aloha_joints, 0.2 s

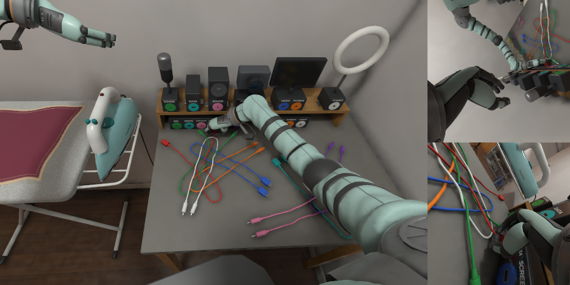R joints 39 29 -16 62 95 -72 -57, 589 -205 13, 24 10 -96, 29 94 17, 0, tips 16 31 90, 16 44 92, 6 38 53. L joints 84 32 -32 46 147 -100 -101, 637 47 381, 53 -66 -53, 78 63 0, 20, tips 13 -23 105, 18 -55 105, 4 -56 105. Torso joints 266. Base. Head -19 46. Camera 121 -26 606, 57 -22 -79, -32 -95 3
[1.465, 0.555, -0.555, 0.804, 2.568, -1.753, -1.767, 0.25, 0.013, -0.023, 0.105, 0.018, -0.055, 0.105, 0.004, -0.056, 0.105, 0.685, 0.498, -0.273, 1.075, 1.663, -1.256, -0.997, 0.00, 0.016, 0.031, 0.090, 0.016, 0.044, 0.092, 0.006, 0.038, 0.053, 0.266, 0.000, 0.000, 0.000, -0.332, 0.811]

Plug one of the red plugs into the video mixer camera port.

[1.467, 0.553, -0.556, 0.799, 2.568, -1.754, -1.769, 0.25, 0.013, -0.023, 0.105, 0.018, -0.056, 0.106, 0.004, -0.056, 0.105, 0.692, 0.496, -0.271, 1.064, 1.666, -1.257, -1.002, 0.00, 0.015, 0.036, 0.088, 0.017, 0.039, 0.089, 0.006, 0.038, 0.053, 0.266, 0.000, 0.000, 0.000, -0.332, 0.811]
